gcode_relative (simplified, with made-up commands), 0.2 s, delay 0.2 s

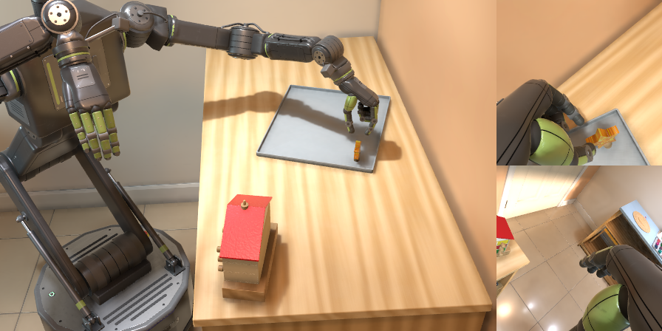R 473 -160 360, -1 0 -100, 94 -34 -1, 96, tips 15 -12 123, 21 106 124, 4 106 125, -13 107 122, -28 104 102. L 596 500 90, 12 -23 -97, -88 -48 0, 14, tips 15 -26 124, 15 -67 125, 6 -43 74, -10 -40 66, -22 -39 60. Base. Camera 1353 -618 1000, -58 54 -61, 71 71 -4

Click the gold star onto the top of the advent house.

T2 G91 G1 X3.8 Y-6.3 Z-18.8 A0.0 B0.1 C-0.5 S11.9
T2 M100 (thumb) -0.1 -3.1 0.0
T2 M100 (index) 0.1 2.7 0.0
